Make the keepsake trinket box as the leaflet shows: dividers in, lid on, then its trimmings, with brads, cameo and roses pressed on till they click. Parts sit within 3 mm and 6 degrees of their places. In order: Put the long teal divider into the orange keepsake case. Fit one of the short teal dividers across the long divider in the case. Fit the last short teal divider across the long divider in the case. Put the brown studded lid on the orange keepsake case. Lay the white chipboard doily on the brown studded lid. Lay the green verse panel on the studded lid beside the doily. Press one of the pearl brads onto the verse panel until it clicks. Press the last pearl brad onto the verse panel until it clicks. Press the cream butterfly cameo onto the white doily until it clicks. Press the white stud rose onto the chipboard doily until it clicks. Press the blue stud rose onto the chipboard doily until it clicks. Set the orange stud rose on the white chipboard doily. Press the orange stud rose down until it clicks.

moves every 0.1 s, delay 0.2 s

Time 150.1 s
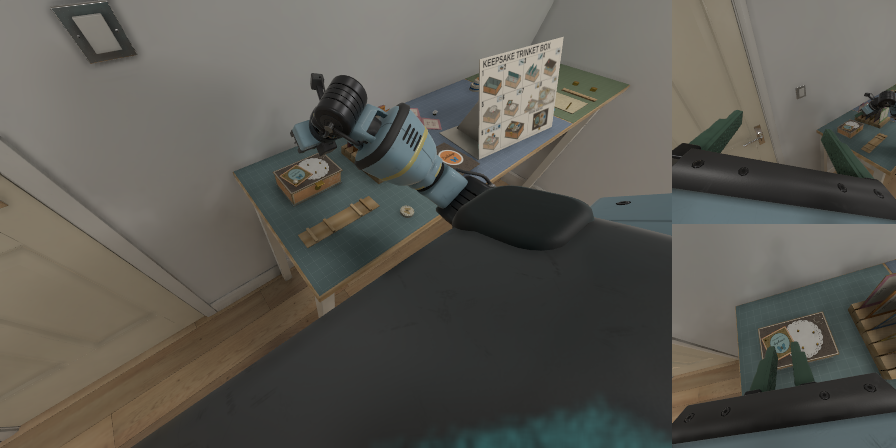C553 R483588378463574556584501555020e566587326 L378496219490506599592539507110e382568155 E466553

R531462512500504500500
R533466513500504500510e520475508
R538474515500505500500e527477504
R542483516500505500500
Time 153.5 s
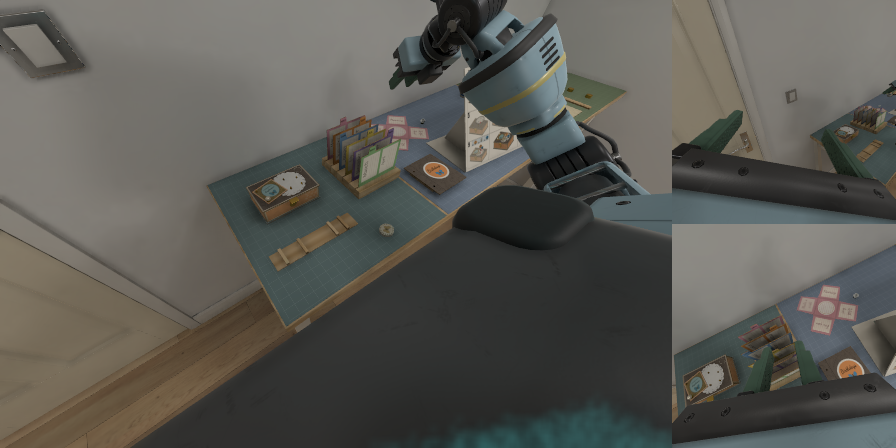C553 R537562399476574563594500535031e597567324 L378496220490506599592539507110e381569154 E466553

B505471501
B505470501
B506468500
B506467500
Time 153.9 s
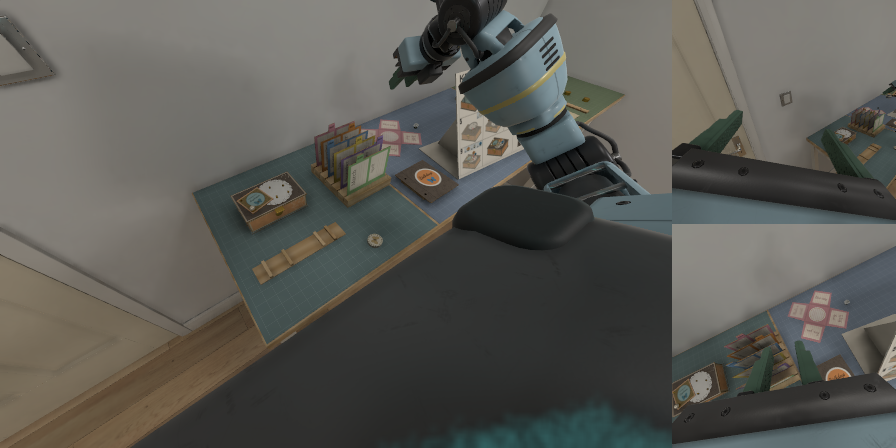C553 R537562399476574563594500535031e597567324 L378496220490506599592539507110e381569154 E466553

B506466500
B506466500
B506465500
B506464501
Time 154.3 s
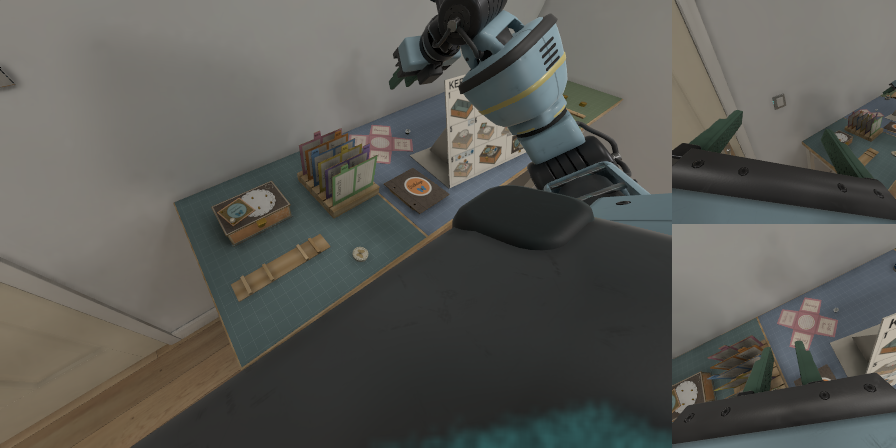C553 R537562399476574563594500535031e597567324 L378496220490506599592539507110e380569154 E466553

B506463501
B506462500
B507462500
B507461501
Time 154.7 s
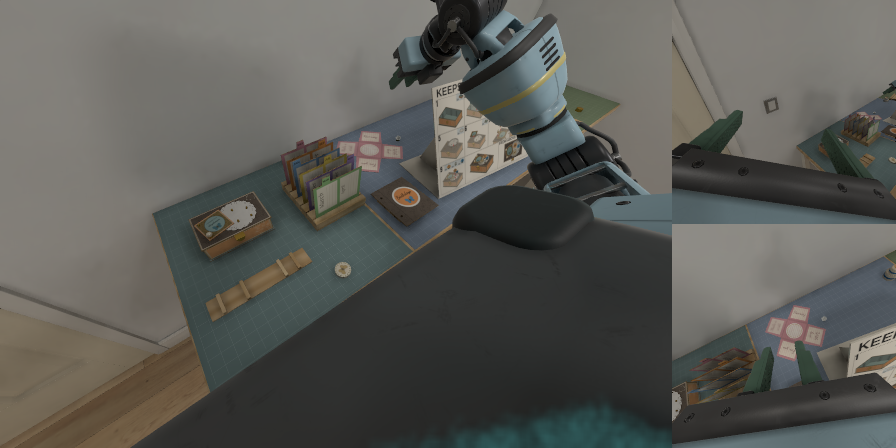C553 R537562399476574563594500535031e597567324 L378496220490506599592539507110e380569154 E466553

B507461501
B507460500
B507460500
B507460500
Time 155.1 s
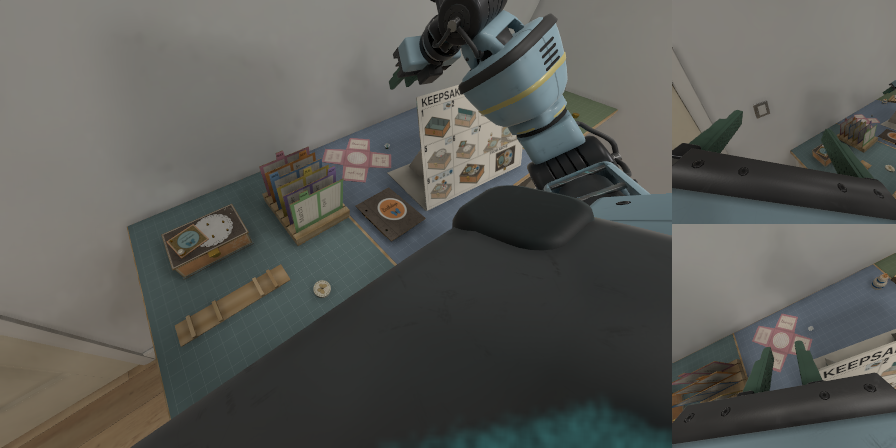C553 R537562399476574563594500535031e597567324 L378496220490506599592539507110e380569154 E466553

B507459500
B507459501
B507459501
B507459500
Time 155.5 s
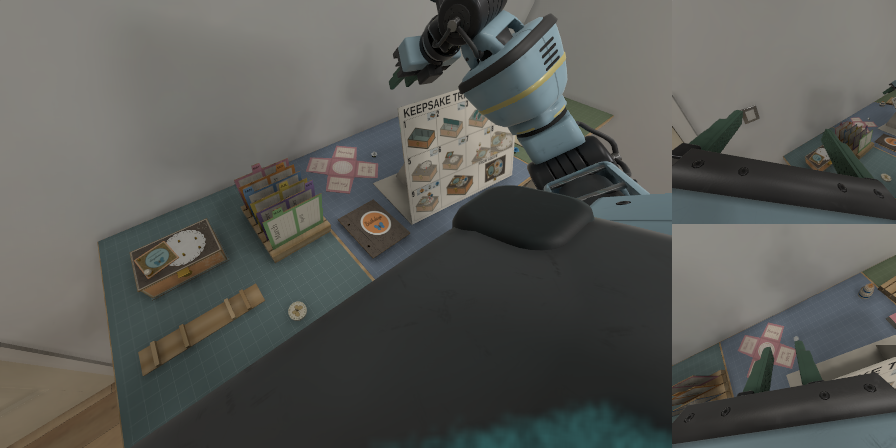C553 R537562399476574563594500535031e597567324 L378496220490506599592539507110e380569154 E466553

B507459500
B507459501
B507459501
B507460500
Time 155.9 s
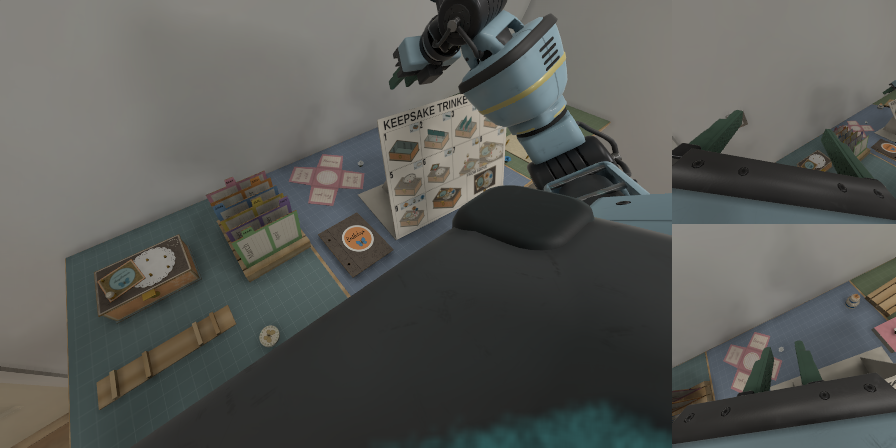C553 R537562399476574563594500535031e597567324 L378496220490506599592539507110e380569154 E466553

B507460500
B507460500
B506461501
B506461501
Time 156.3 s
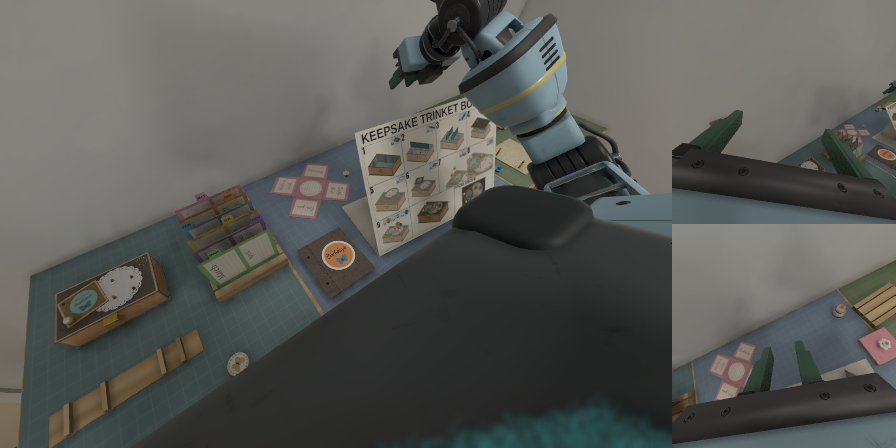C553 R537562399476574563594500535031e597567324 L378496220490506599592539507110e380569154 E466553

B507462500
B507463500
B506463500
B506464500
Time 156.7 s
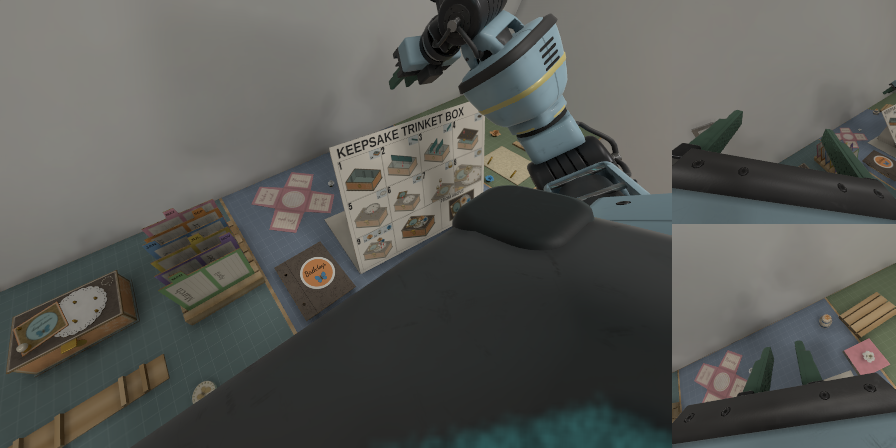C553 R536562399476574563594500535031e597567324 L378496219490506599592539507110e380569154 E466553

B506465500
B506465501
B506466501
B506468500
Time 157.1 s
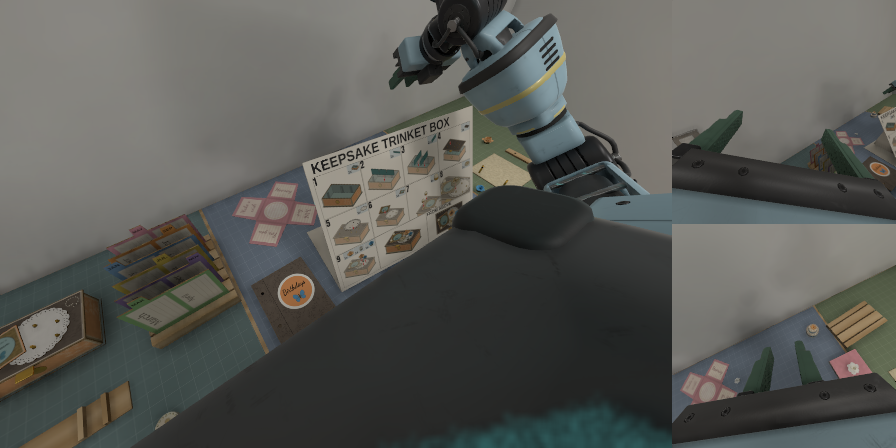C553 R537562399476574563594500535031e597567324 L378496219490506599592539507110e380569154 E466553

B505469500
B505470500
B505471501
B505472500
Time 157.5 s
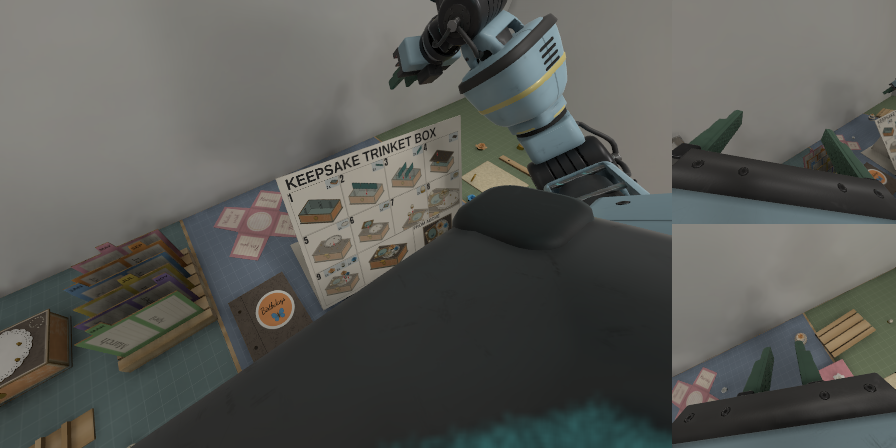C553 R537562399476574563594500535031e597567324 L378496220490506599592539507110e381569154 E466553

B505473500
B504474500
B504476501
B504478500
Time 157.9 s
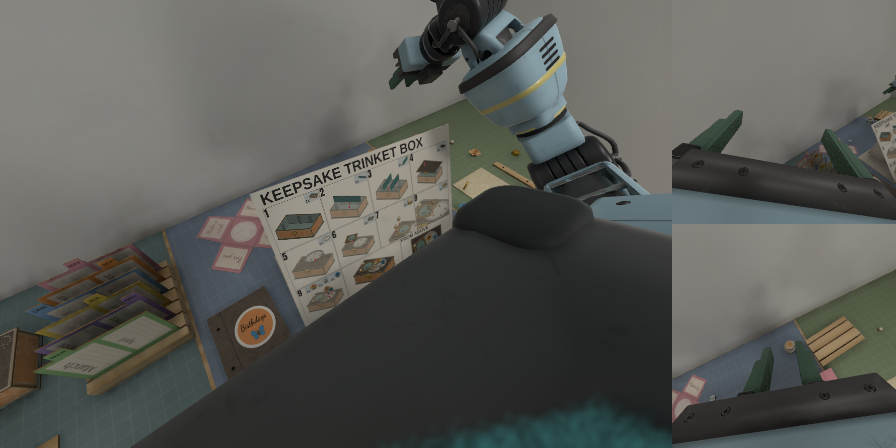C553 R537562399476574563594500535031e597567324 L378496219490506599592539507110e381569154 E466553

B504479500
B503480500
B503481501
B503483500
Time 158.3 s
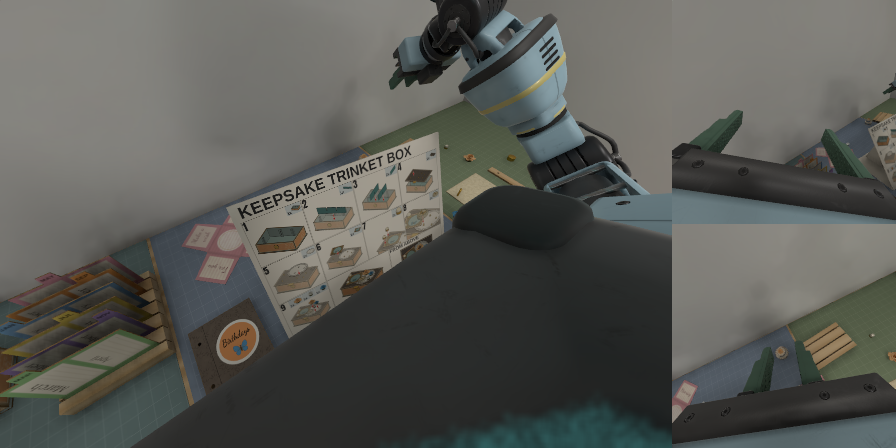C553 R537562399476574563594500535031e598567325 L378496220490506599592539507110e381569154 E466553

B503485500
B502487500
B502488500
B502489500
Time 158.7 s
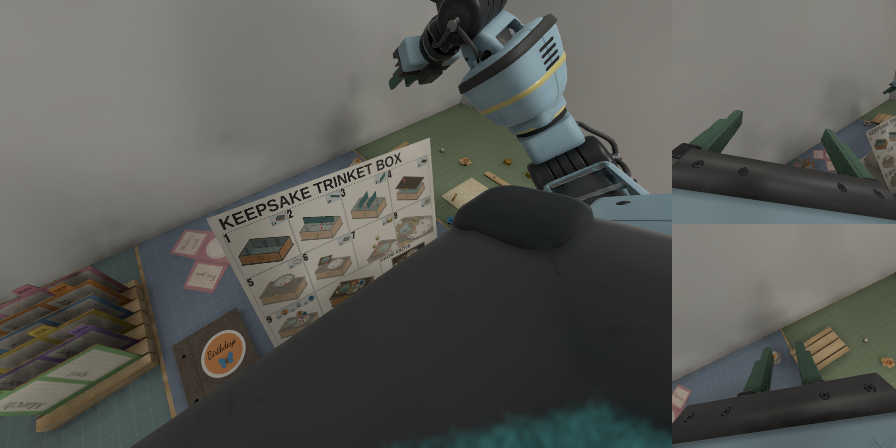C553 R537562399476574563594500535031e598567325 L378496219490506599592539507110e381569154 E466553

B502491500
B501493500
B501495500
B500496500
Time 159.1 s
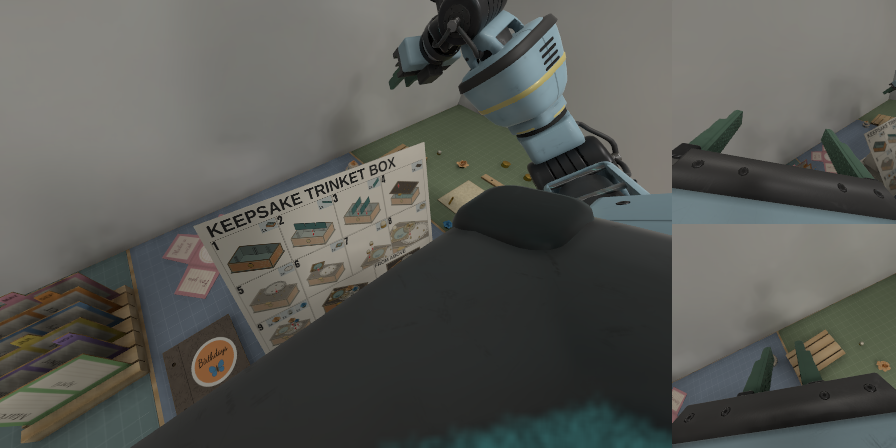C553 R536562399476574563594500535031e598567325 L378496219490506599592539507110e381568155 E466553

hold
hold
hold
hold
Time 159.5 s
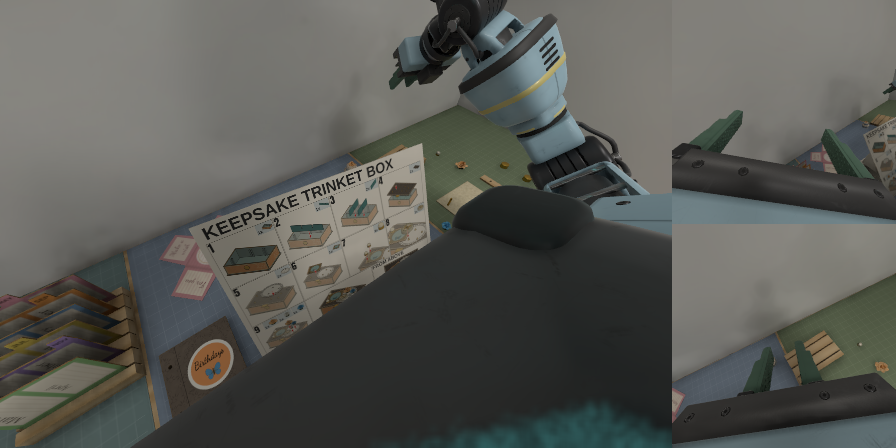C553 R537562399476574563594500535031e598567325 L378496220490506599592539507110e382569155 E466553

hold
hold
R512500504500501500500
R525500509500503500500
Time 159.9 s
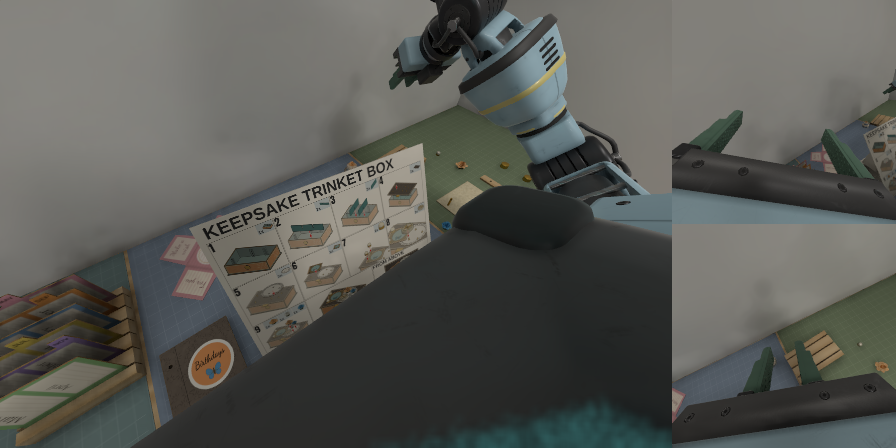C553 R537562399476574563594500535031e598567325 L378496220490506599592539507110e382568155 E466553

R536500513500505500500
R542500516500505500500
R546501517500505500500
R548502517501506500500
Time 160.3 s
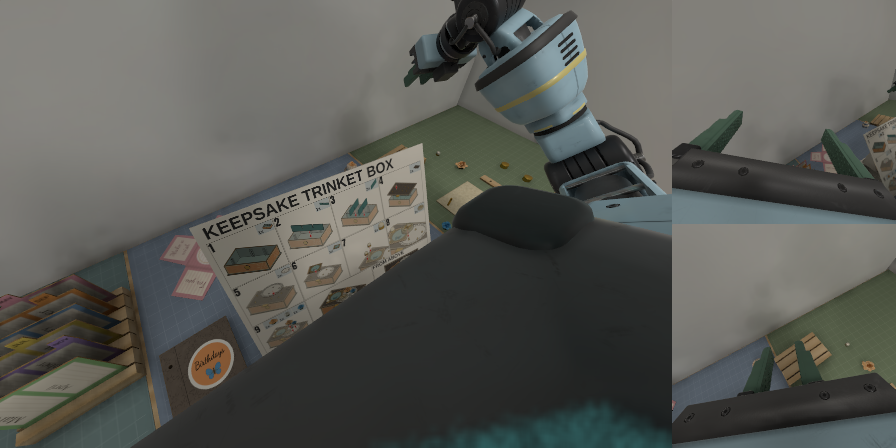C553 R548562403480574564595500530031e603565323 L378496219490506599592539507110e382569155 E466553

R546507517501506500500e515496489
R542514516500505500500
R534525514500504500500
R528533512500504499500
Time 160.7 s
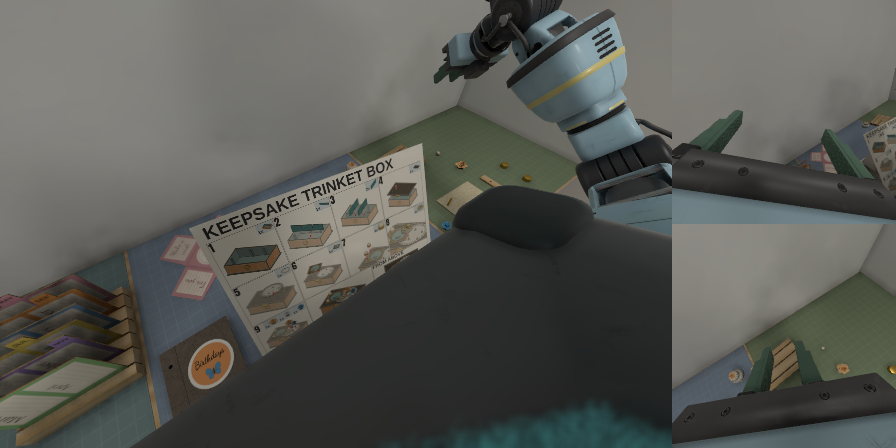C553 R568564411484573566597501522031e611562318 L378496219490506599592539507110e382569155 E466553

R521541510500504499500
R516545509500503500500
R514548509500503500500e497523492
R514549509
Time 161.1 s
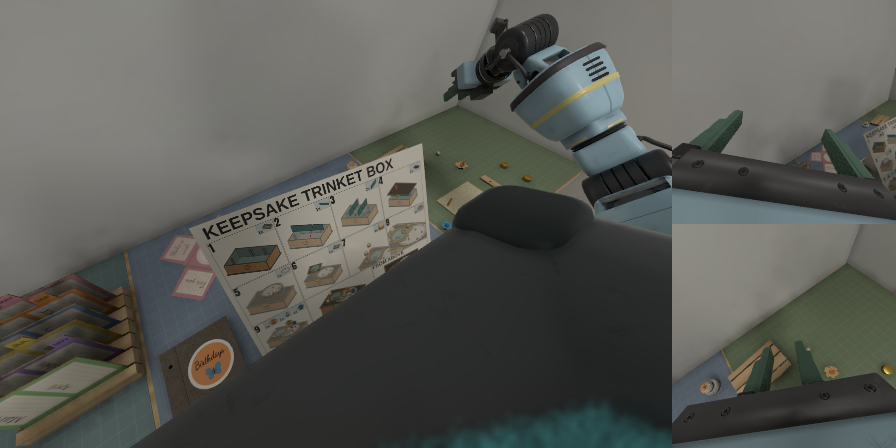C553 R579579416488574567599500517031e615565314 L377496220490506599592539507110e382569155 E466553

R513549508501502500500
R513548508501503499500
R513546508500503499500
R512543507500502500500
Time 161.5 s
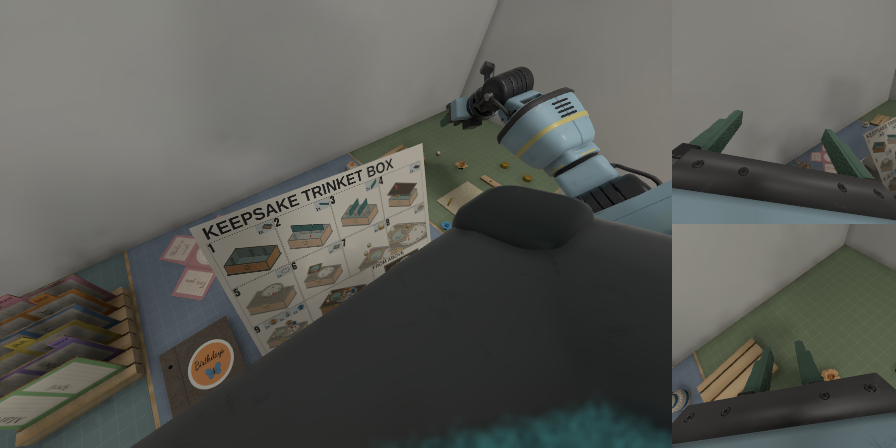C553 R585600420490573567599500514031e613574311 L378496219490506599592539507110e382569155 E466553

R510537506500502500500
R508529505
R505516503
hold
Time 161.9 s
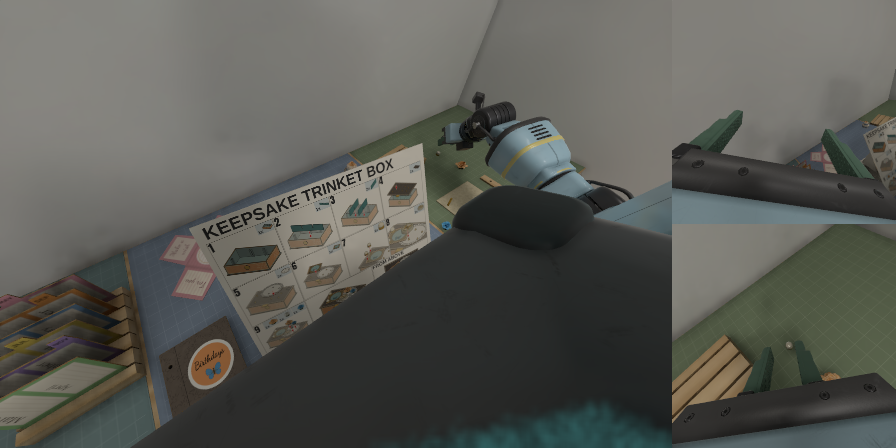C553 R590618423493573567599500510031e610580310 L378496219490506599592539507110e382568155 E466553

hold
hold
R499505505
R498510510
R498514512500501501500
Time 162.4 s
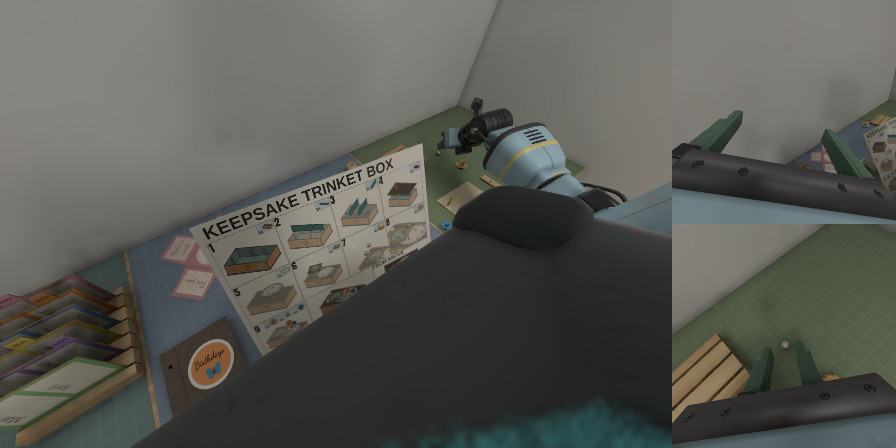C553 R591621424493573568599500510031e608581310 L378496220490506599592539507110e382569155 E466553

R498514512
R498514509
R499512506
R500510503
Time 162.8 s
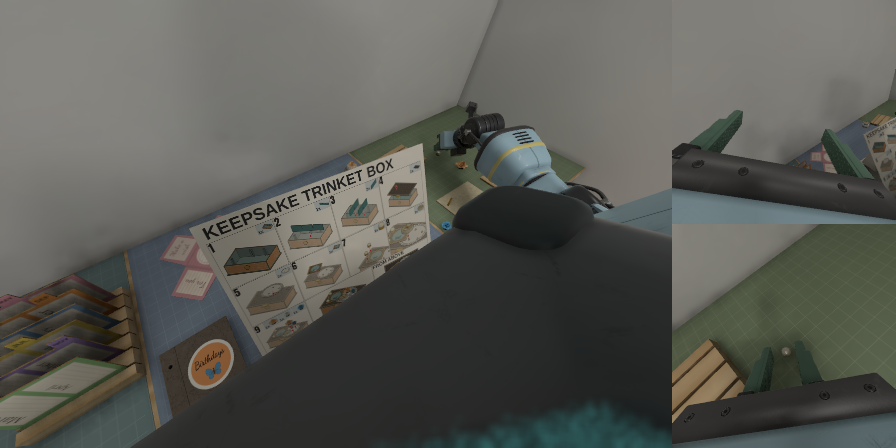C553 R590626428493573568600501509031e602583314 L378496220490506599592539507110e382569155 E466553

R500506502
R500503501
R500501500
hold
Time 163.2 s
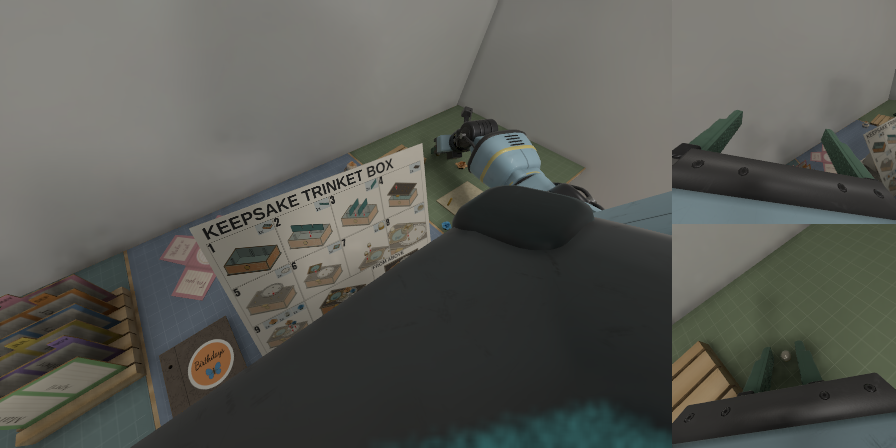C553 R590630430493573568600501509031e599584316 L378496220490506599592539507110e382568155 E466553

hold
R500500500500500500469
hold
hold
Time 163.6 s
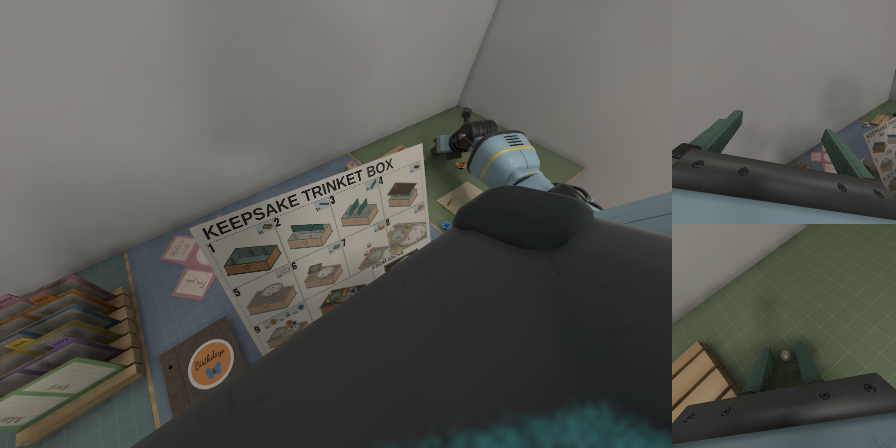C553 R590630430493573568600501509031e599584316 L378496220490506599592539507110e382568155 E466553

hold
R500499500
R500496500
R500491500
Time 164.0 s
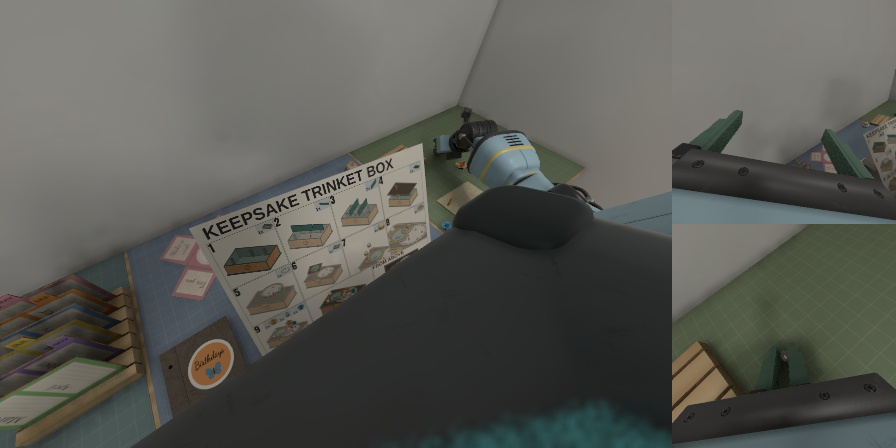C553 R590631430493573568600501509013e599584316 L378496220490506599592539507110e382569155 E466553

R500487500
R501485500
R500485500
R500487500
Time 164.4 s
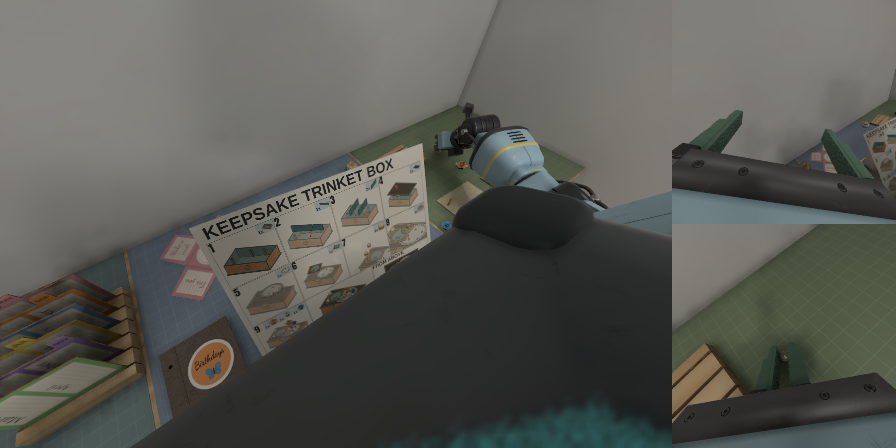C553 R590626430493573568600501509013e600583316 L378496220490506599592539507110e382569155 E466553

R500492500
hold
hold
hold
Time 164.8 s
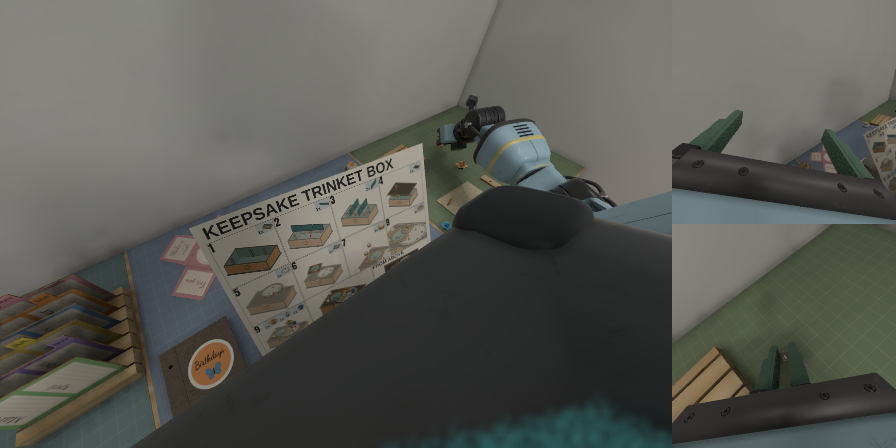C553 R590622430493573568600501509013e602581316 L378496220490506599592539507110e382568155 E466553

R500488500e501499500
R500476500
R500465500
R500460500
R500456500
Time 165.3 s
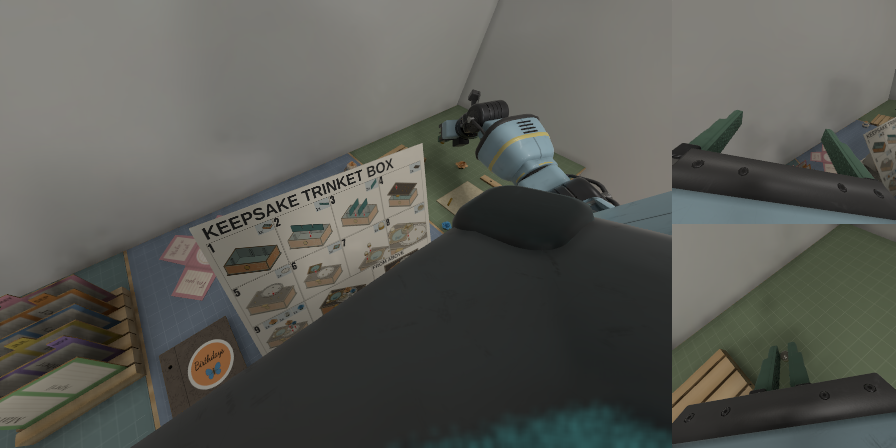C553 R590617430493573568600501509013e603580316 L378496219490506599592539507110e382568155 E466553

R499454500
R499453500
R500454500
R500454500e497485509
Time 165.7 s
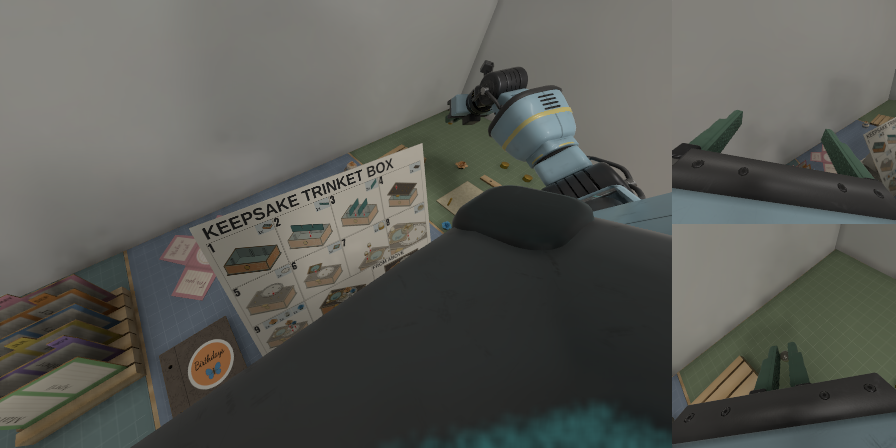C553 R590598430493573568600501509013e606573318 L378496219490506599592539507110e382568155 E466553

R500454500
R499456500
R500458500
R500466500
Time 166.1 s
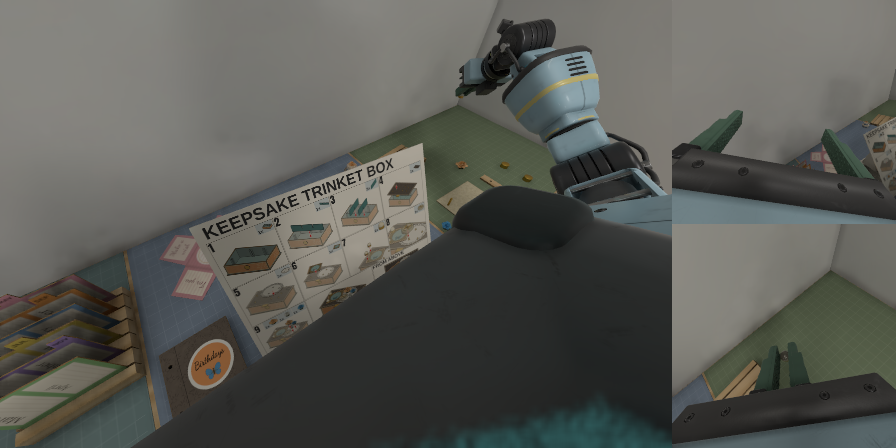C553 R590578430493573568600501510013e605565322 L378496219490506599592539507110e382568155 E466553

R500474501
R500486501
R500495500
hold
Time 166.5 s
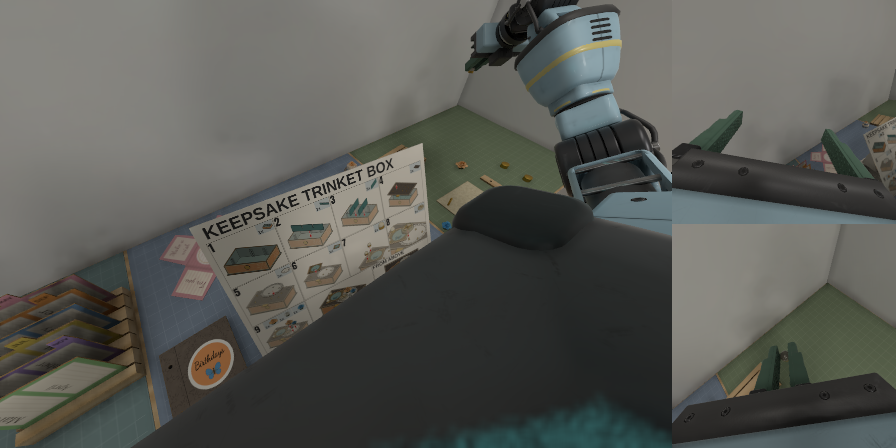C553 R590562430493573568600501510013e603559325 L378496219490506599592539507110e382568155 E466553

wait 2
B500501500
B500503501
B499506501
R499500500500501499500 B499508502
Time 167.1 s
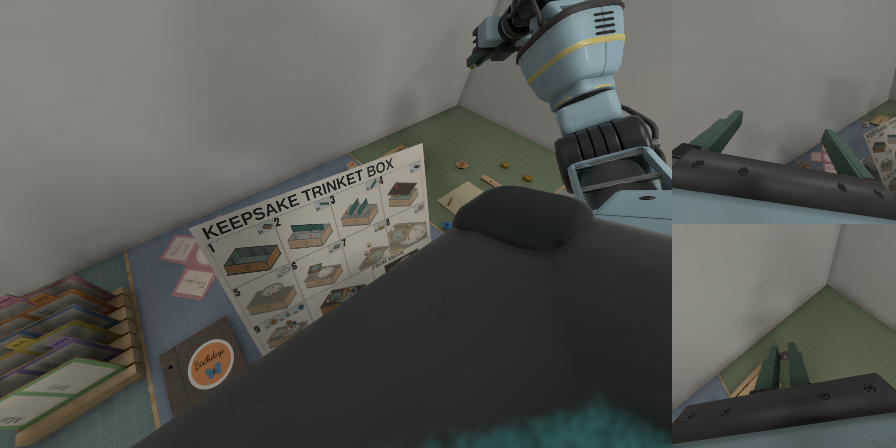C553 R590561430493573568600501510013e602558325 L378496219490506599592539507110e382568155 E466553

B499510503
B499512503
R500500500 B499514503
B498516504
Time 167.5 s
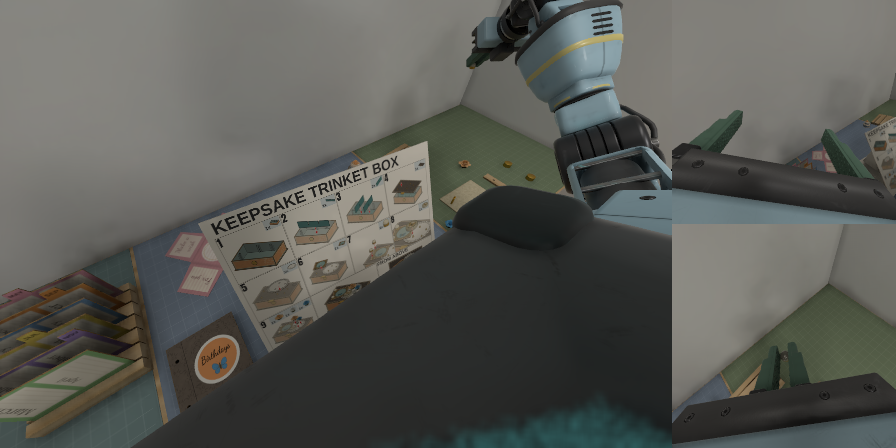C553 R590561430494573568600500509013e602558326 L378496219490506599592539507110e382568155 E466553

B498518505
B498520505
B498521505
B497523506
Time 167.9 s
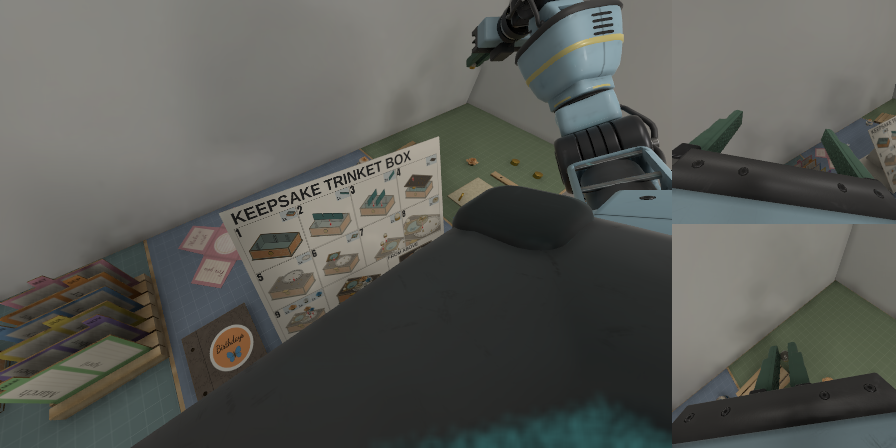C553 R590561430494573568600500509013e602558326 L378496219490506599592539507110e382568155 E466553

B497525506
B497527507
B497529507
B496531508
